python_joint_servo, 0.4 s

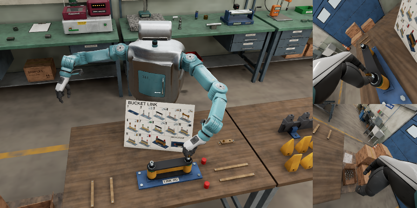R joints 63 70 -36 105 63 -83 33, 521 -424 272, 0 0 -100, 99 -14 0, 26, tips 15 19 124, 15 75 125, 6 44 74. L joints 83 49 -72 54 106 -65 -51, 615 372 160, 0 0 -100, -66 75 0, 4, tips 17 -33 124, 16 -60 126, 7 -45 63. Torso joints 307. Base. Camera 1417 432 1118, -75 -23 -62, -30 95 2
right.servo_j([1.104, 1.227, -0.631, 1.827, 1.106, -1.441, 0.580])
right.gripper.move(0.026)
right.move_thumb(0.015, 0.019, 0.124)
right.move_index(0.015, 0.075, 0.125)
right.move_middle(0.006, 0.044, 0.074)
left.servo_j([1.443, 0.856, -1.251, 0.949, 1.849, -1.139, -0.898])
left.gripper.move(0.004)
left.move_thumb(0.017, -0.033, 0.124)
left.move_index(0.016, -0.060, 0.126)
left.move_middle(0.007, -0.045, 0.063)
torso.move(0.307)
base.move(0.000, 0.000, 0.000)

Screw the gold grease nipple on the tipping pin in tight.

left.servo_j([1.469, 1.007, -1.394, 1.390, 1.310, -0.905, 0.240])
left.gripper.move(0.007)
left.move_thumb(0.017, -0.032, 0.124)
left.move_index(0.016, -0.062, 0.124)
left.move_middle(0.007, -0.045, 0.064)
